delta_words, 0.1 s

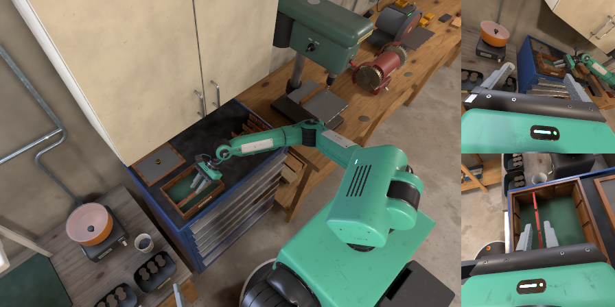R -154 1071 551, -56 66 -49, -66 0 75, 24. L -206 887 106, -33 27 90, 83 -37 41, 110. Base. Camera 1134, -1 83 56, 100 1 0

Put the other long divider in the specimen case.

R right 20 up 20 away 23 cw 6 L right 0 tipaway 0 B500500500
